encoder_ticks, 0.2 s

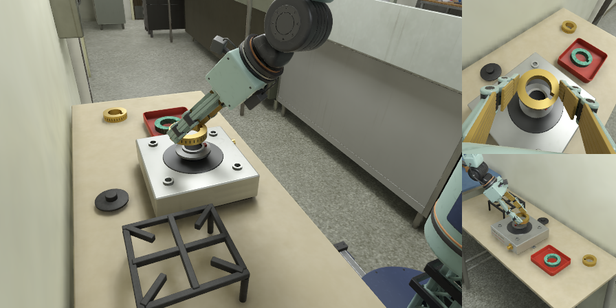R joints 21 37 130 43 -31 -13, 701 -385 160, 40 -53 -75, -80 -59 -1, 86. Torso joints 143. Base. Camera 880 247 514, -35 -76 -55, -92 39 5
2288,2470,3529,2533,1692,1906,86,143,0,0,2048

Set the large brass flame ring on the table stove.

2259,2479,3523,2647,1677,1876,77,143,0,0,2048
